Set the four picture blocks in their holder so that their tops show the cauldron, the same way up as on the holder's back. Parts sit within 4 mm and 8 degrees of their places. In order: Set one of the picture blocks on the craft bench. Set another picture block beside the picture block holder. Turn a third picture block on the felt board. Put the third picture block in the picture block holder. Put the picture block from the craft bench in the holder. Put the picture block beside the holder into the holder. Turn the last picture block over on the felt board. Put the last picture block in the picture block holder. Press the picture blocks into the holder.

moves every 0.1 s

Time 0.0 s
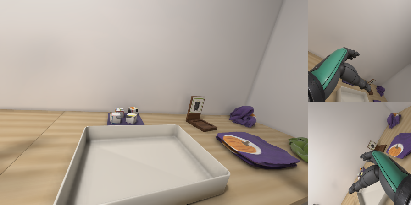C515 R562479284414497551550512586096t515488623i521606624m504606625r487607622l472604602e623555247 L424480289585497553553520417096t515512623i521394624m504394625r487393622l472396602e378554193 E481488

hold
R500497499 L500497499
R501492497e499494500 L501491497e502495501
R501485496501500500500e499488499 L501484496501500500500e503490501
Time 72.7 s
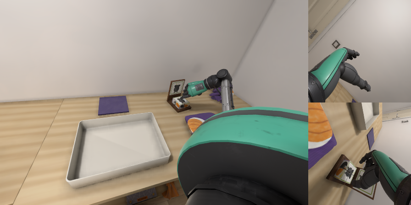C537 R563591396492579561405511472041t515508624i514584625m507543574r490540564l479538558e575584304 L373485268545497589588520457096t515512623i521394624m504394625r487393622l472396602e395561168 E452531

R527466491496516511500m500500501r500500502l500501501e511494495
R521476493498512508500e512495494
R514483495499508506500l500501501
R506492498
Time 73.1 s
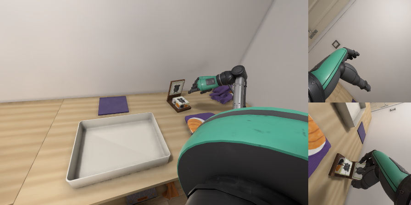C536 R571582393492580560401500487041t515508624i514585625m507543574r490540566l479539559e578583303 L372485268545497589588520457096t515512623i521394624m504394625r487393622l472396602e395561168 E452531

hold
hold
hold
hold
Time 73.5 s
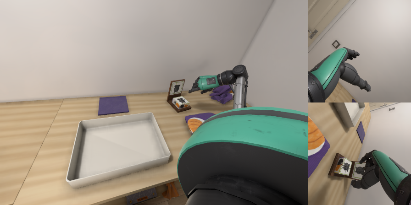C536 R571582393492580560401500487041t515508624i514585625m507543574r490540566l479539560e578582303 L373485268545497589588520457096t515512623i521394624m504394625r487393622l472396602e395561168 E452531

hold
hold
hold
hold
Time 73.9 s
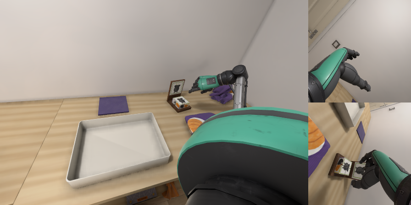C536 R571582393492580560401500487041t515508624i514585625m507543574r490540566l479539560e578582303 L373485268545497589588520457096t515512623i521394624m504394625r487393622l472396602e395561168 E452531

hold
hold
hold
hold
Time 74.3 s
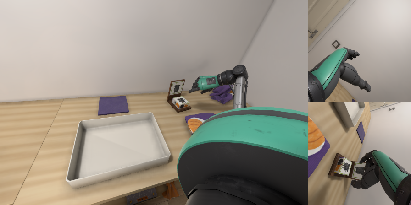C536 R571582393492580560401500487041t515508624i514585625m507543574r490540566l479539560e578582303 L373485268545497589588520457096t515512623i521394624m504394625r487393622l472396602e395561168 E452531

done
